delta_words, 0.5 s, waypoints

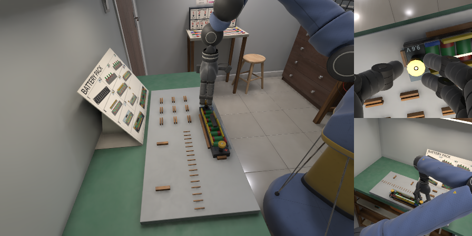R 111 420 630, -1 100 0, -22 0 -98, 26, tips 0 -25 176, 15 23 178, -15 23 178. Base. Camera 1332, -3 64 77, 100 5 0

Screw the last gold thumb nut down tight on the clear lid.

R left 3 near 2 tipaway 1 ccw 55t500501500i500500500m500499500 B500500500
